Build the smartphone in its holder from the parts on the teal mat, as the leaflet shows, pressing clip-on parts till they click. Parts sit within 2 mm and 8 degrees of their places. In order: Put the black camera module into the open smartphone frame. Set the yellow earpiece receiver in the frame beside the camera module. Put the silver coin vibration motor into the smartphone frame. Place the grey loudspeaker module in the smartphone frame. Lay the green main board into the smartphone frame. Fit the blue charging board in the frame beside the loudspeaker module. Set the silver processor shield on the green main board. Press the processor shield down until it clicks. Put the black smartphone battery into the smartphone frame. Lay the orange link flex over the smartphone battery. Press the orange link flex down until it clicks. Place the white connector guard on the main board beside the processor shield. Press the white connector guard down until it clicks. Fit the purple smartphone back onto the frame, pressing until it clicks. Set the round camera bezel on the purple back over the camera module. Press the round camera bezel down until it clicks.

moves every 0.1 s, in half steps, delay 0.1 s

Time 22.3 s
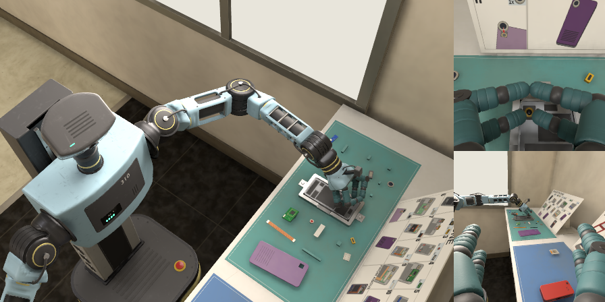C555 R424750305580507560561490421112t519434631i519566631m481566631r481434631e355804314 L591812420561564453439500421000t519507608i519493608m481489610r481511610e505785502

L500512500500500498500
Lt500499499i500502499m500506496r500494496
L498506502t500500501i500499501m500504498r500496498
L498504502
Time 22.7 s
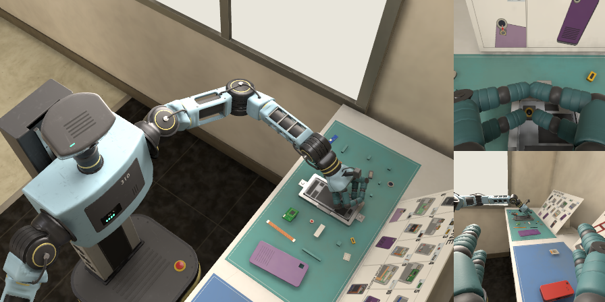C555 R424750305580507560561490421112t519434631i519566631m481566631r481434631e355804314 L591814420561564453439501421000t519507608i519494607m481489610r481511610e505786502

hold
Lt500500499
Lt500498498i500503498m500506496r500494496
Lt500497497i500505496m500508494r500492494
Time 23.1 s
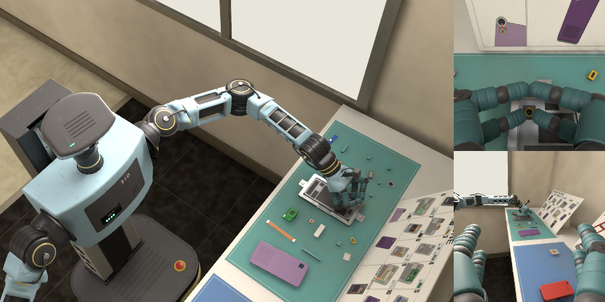C555 R424750305580507560561490421112t519434631i519566631m481566631r481434631e355804314 L591814420561564453439501421000t519507608i519493608m481489610r481511610e505786502

Li500505497
Lt500501500i500499500m500504497r500496497
Lt500501501i500499501
Lt500502501i500497501m500502498r500498498
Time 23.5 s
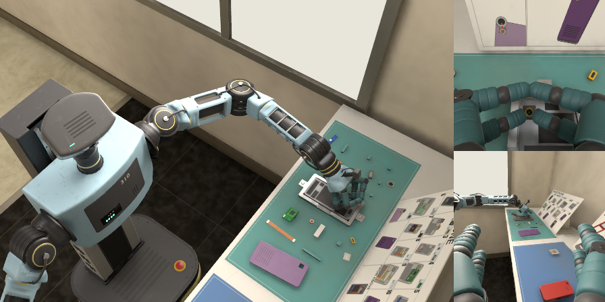C555 R424750305580507560561490421112t519434631i519566631m481566631r481434631e355804314 L591814420561564453439501421000t519507608i519493608m481489610r481511610e505786502

Lt500505501i500494501m500498499r500502499
Lt500507501i500492501m500496499r500504499
Lt500507501m500495500r500504499
Lm500495500
